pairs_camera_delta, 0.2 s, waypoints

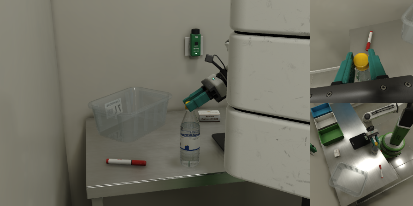R 109 4 1208, -83 56 5, -15 -31 94, 30. Camera 1499, -2 -95 -32

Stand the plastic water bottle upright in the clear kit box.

position x=+0 y=-10 z=-3 rotation rx=+0.0 ry=+0.0 rz=-0.1 grip=-30
